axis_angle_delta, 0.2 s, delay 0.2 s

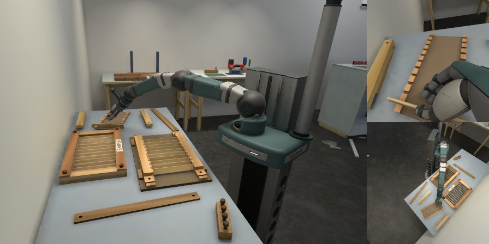R 306 -794 73, 68 -26 -69, -63 -69 -36, 13, tips 15 33 124, 21 61 125, 4 61 125. Base. Camera 904 516 617, -63 -68 -37, -75 66 5

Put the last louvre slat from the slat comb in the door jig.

position: 0.2 0.0 -2.5; rotation: -0.51 0.51 -0.70 0.2; gripper: 1.3; thumb: 0.0 0.0 0.0; index: 0.0 0.0 0.0; middle: 0.0 -0.1 0.0
base: 0.0 0.0 0.0
